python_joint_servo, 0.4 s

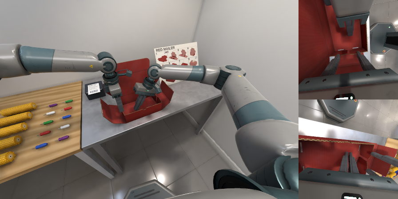R joints 83 37 -87 105 99 -66 55, 569 -52 39, -8 46 -88, -15 87 47, 4. L joints 106 20 -107 102 -78 75 -1, 573 42 86, 0 -1 -100, -98 -18 0, 70. Torso joints 663. Base. Camera 134 -21 531, 69 -18 -70, -26 -97 0
right.servo_j([1.446, 0.646, -1.525, 1.835, 1.736, -1.157, 0.954])
right.gripper.move(0.004)
left.servo_j([1.845, 0.357, -1.865, 1.785, -1.358, 1.317, -0.026])
left.gripper.move(0.070)
torso.move(0.663)
base.move(0.000, 0.000, 0.000)

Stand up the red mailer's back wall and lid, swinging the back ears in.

right.servo_j([1.537, 0.789, -1.485, 1.761, 1.890, -1.305, 0.763])
right.gripper.move(0.012)
left.servo_j([1.836, 0.353, -1.874, 1.787, -1.368, 1.311, -0.021])
torso.move(0.661)
